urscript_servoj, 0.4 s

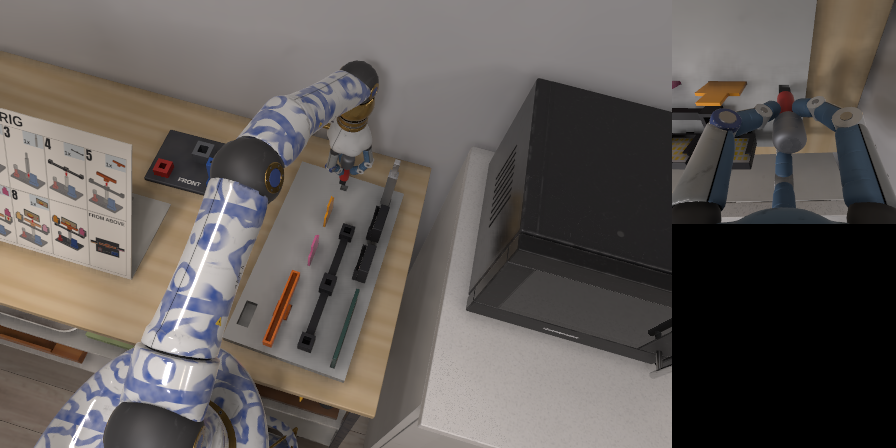R joints -3 68 -27 49 26 68 14, 686 -90 100, 0 -1 -100, 84 -54 1, 17, tips 0 -13 146, 16 9 146, -16 9 146. Torso joints 584. Base. Camera 20 -177 1018, 49 6 -87, 27 -96 8
servoj([-0.0438, 1.1799, -0.4653, 0.8547, 0.4560, 1.1817, 0.2388])
rq_move(225)
set_thumb([0.000, -0.013, 0.146])
set_index([0.016, 0.009, 0.146])
set_middle([-0.016, 0.009, 0.146])
set_torso([0.584])
set_base([0.000, 0.000, 0.0000])

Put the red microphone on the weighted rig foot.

servoj([-0.1866, 1.0900, -0.4628, 0.9831, 0.4413, 1.1413, 0.3277])
rq_move(251)
set_thumb([0.000, -0.006, 0.143])
set_index([0.009, 0.005, 0.142])
set_middle([-0.009, 0.005, 0.142])
set_base([0.000, 0.000, 0.0002])
